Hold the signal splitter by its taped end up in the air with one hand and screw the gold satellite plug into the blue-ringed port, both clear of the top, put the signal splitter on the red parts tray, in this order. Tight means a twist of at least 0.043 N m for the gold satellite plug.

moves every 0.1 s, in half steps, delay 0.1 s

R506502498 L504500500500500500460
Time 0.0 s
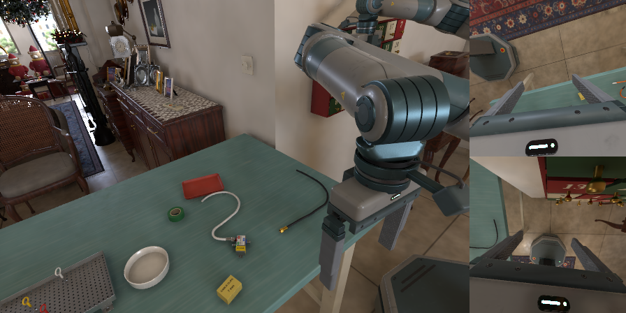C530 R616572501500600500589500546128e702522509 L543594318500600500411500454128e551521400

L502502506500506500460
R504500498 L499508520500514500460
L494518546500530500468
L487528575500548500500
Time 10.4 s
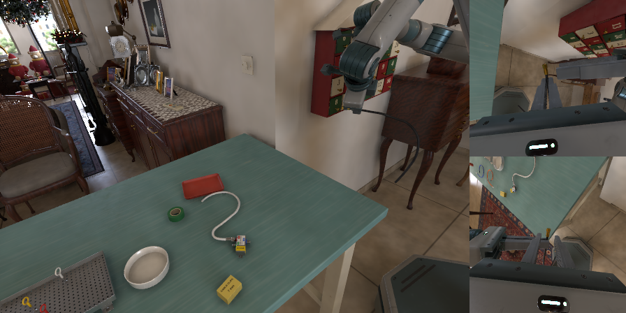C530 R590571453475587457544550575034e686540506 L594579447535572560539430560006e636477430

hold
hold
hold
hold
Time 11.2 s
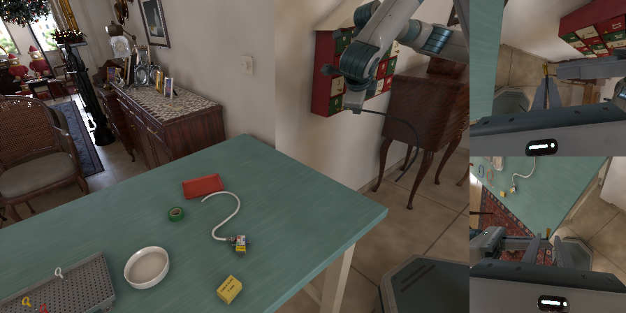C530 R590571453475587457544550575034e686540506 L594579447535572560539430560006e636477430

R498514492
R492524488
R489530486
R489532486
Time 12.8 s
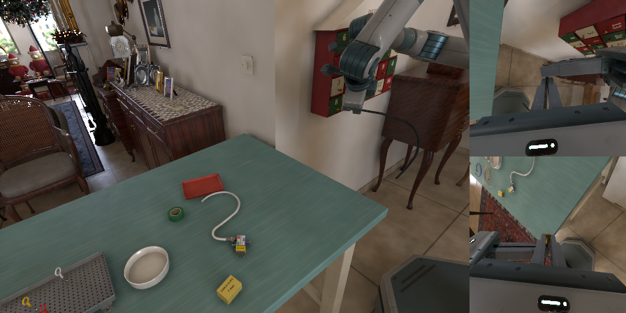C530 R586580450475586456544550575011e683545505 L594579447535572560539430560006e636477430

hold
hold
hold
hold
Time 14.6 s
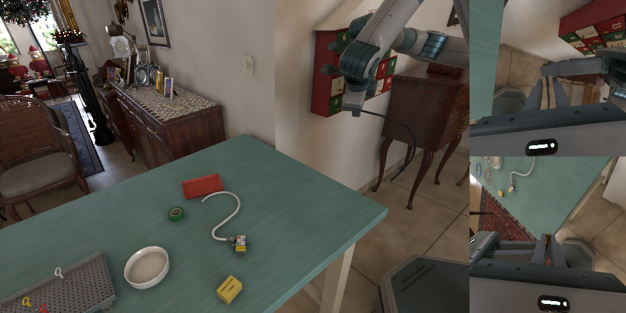C530 R586580450475586457544550575011e683545505 L594579447535572560539430560026e636476430

L487468472
L480456461
L468446449
L454446440
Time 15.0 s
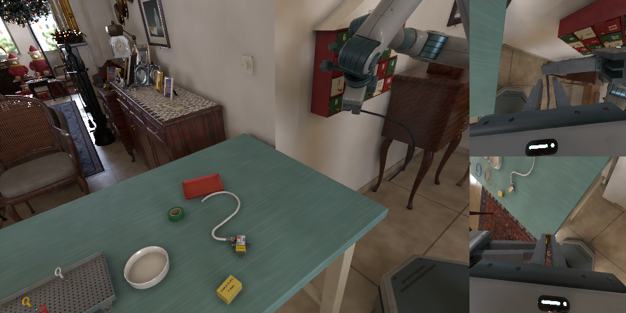C530 R586580450475586456544550575011e683545505 L591573442535571560539430560026e635473425

L433454435
L417464431500500500530e394494450
L405474430e382500449
L399478432500500502500e380508451
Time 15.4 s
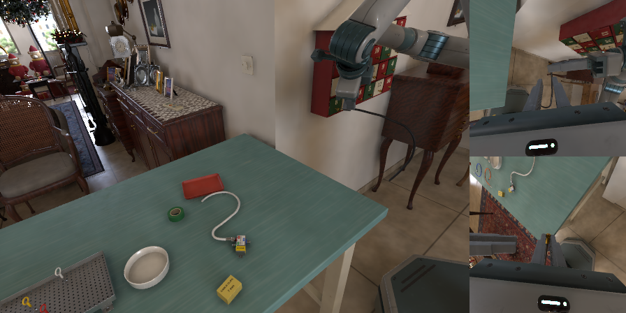C530 R586580450475586457544550575011e683545505 L579566431535571560539430560053e623469415

R512500500 L388486440498500510500e384518463
R522498501500502500500 L376498453497500520500e393526474
R536496507502504498500 L359512472493498532500e406534492
R550494510502504498500 L345524488492498544500
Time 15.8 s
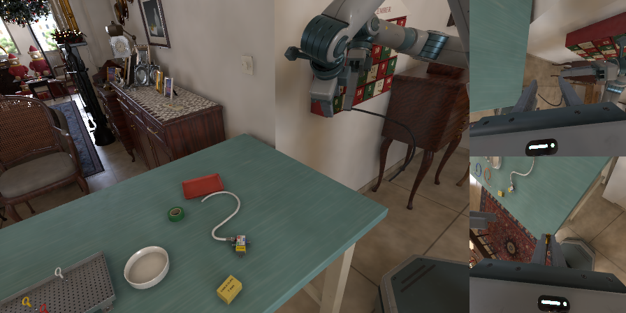C530 R588580450474587457544550574011e686545507 L558564421531574560544433560056e609471408

R567492515504506496500 L334532499488498553500
R579492517504506496500 L328534503486498559500
R583490517504506494500 L326536505484498559500
R581490517504506494500 L326534505482498559500
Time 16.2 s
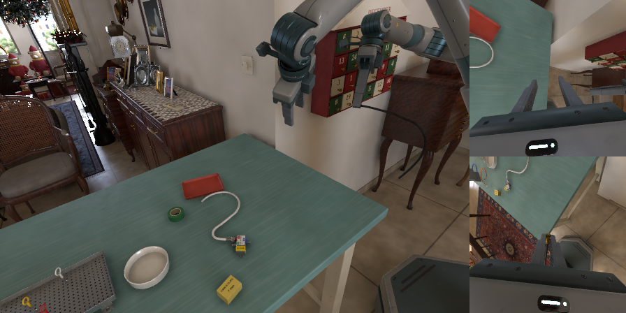C530 R599578453474588460548548574011e695543513 L529569421507584554561453564056e600477412

R573492515504506494500 L326534505480498559500
R565494513e531492515 L324534505478498559500e428570543
R550496510502504496500 L326532505476498557500e428578545
R536496505 L326530505474498557500e426586545
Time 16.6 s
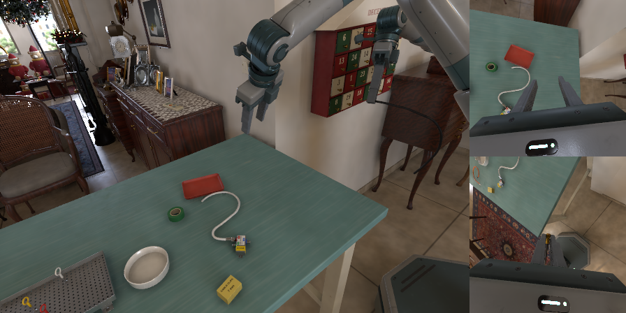C530 R611577455475589463552545573011e704540517 L499575422479587544571483568056e591485418

R520498501 L326530503470498555500e424598547
L328528503470498553500
L334526503468498551500
L340524502468498549500
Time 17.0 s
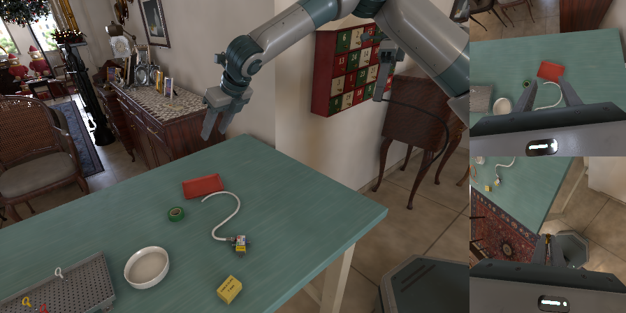C530 R614576456476590463553544573011e705540517 L468580422452583529571517568056e581498425

L342524502466496549500
L338524502464496547500
L336524500462494548500
L338522498462494546500
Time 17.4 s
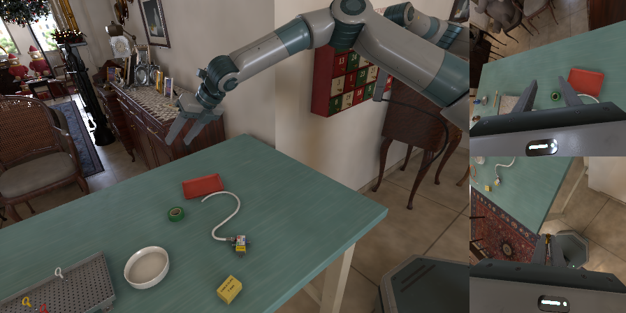C530 R614576456476590463553544573011e705539517 L439584423431571512561549562056e569519430

R504500498 L360520499466494541500
L384514501471494535500
L410510502475496529500
L432506501481496523500
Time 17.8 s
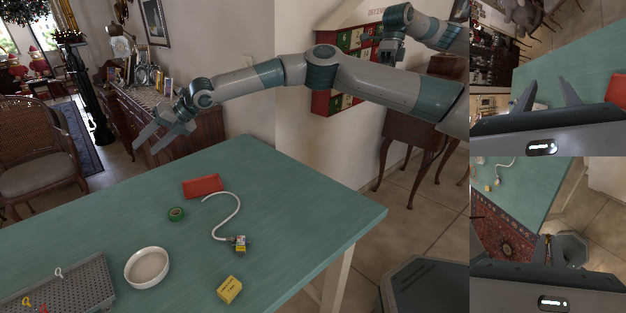C530 R613576456476590463553544573011e705539517 L414587423417556496546572552056e557545428

L456510500485498517500
hold
L504506498496500506500
hold
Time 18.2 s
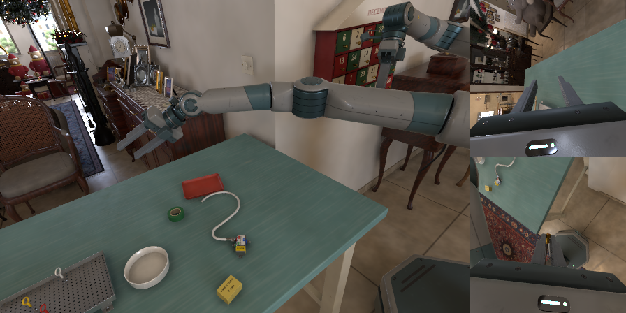C530 R614576456476590463553544573011e705539518 L404589423413549490539580546056e551556421

hold
hold
hold
hold
